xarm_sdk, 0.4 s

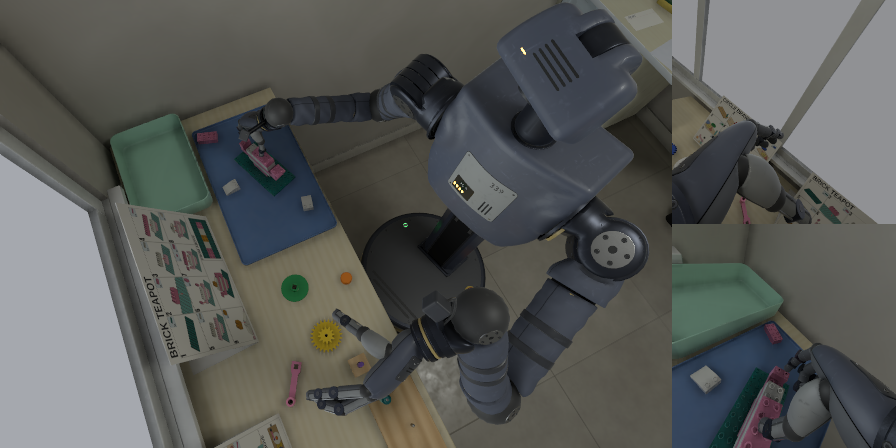R 325 -577 121, 18 5 -98, 11 -99 -3, 49, tips 20 3 124, 15 91 125, 6 43 74, -10 40 66, -22 39 59. L 548 54 543, 46 -75 -48, -84 -54 4, 96, tips 15 12 123, 21 -106 124, 4 -106 125, -13 -107 122, -28 -104 102. Base. Camera 558 85 1160, -23 -27 -93, -76 65 0
right.set_servo_cartesian([325.3, -576.8, 121.1, -178.2, -10.7, 6.1])
right.set_gripper_position(436)
right.move_thumb(20.3, 2.7, 123.8)
right.move_index(14.7, 90.7, 125.4)
right.move_middle(6.3, 43.3, 74.3)
right.move_ring(-10.0, 40.2, 65.8)
right.move_little(-21.5, 39.3, 59.4)
left.set_servo_cartesian([548.4, 54.2, 542.5, 175.6, -61.5, -53.3])
left.set_gripper_position(850)
left.move_thumb(15.1, 12.0, 123.1)
left.move_index(21.1, -105.6, 124.2)
left.move_middle(4.0, -106.2, 125.3)
left.move_ring(-12.6, -106.9, 121.5)
left.move_little(-28.2, -104.4, 102.2)
base.move(0.0, 0.0, 0.0)

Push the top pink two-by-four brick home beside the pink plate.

right.set_servo_cartesian([319.4, -575.6, 93.3, -180.0, -8.9, 6.2])
right.set_gripper_position(427)
right.move_thumb(4.7, 3.7, 123.8)
right.move_index(14.6, 90.7, 125.4)
right.move_middle(6.3, 43.3, 74.5)
right.move_ring(-10.1, 40.3, 65.8)
right.move_little(-21.3, 39.3, 59.1)
left.set_servo_cartesian([548.5, 54.7, 541.3, 175.6, -61.5, -53.3])
